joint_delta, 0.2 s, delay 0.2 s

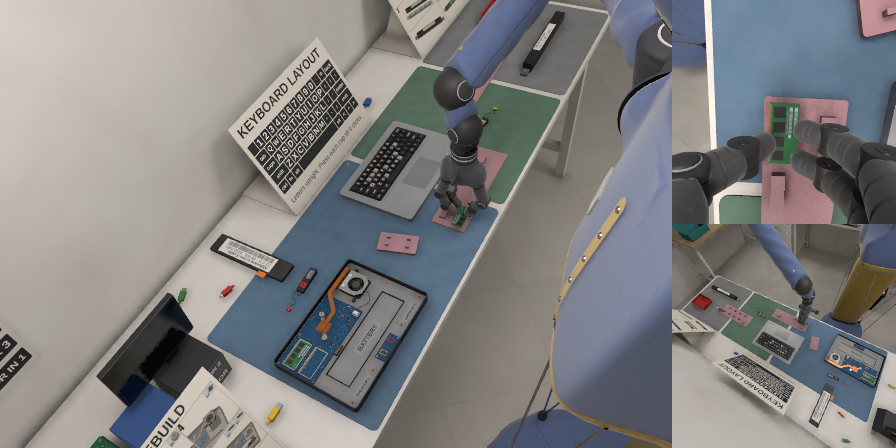R joints 82 72 -119 131 -62 -26 154, 428 -408 50, 1 1 -100, 98 -19 1, 14, tips 0 -19 177, 15 18 178, -15 17 178. Torso joints 818. Base. Camera 207 581 1239, 33 -55 -77, -92 -35 -14

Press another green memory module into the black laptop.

R483495498488518490487501t500500500i500500500m500500500 B500500500
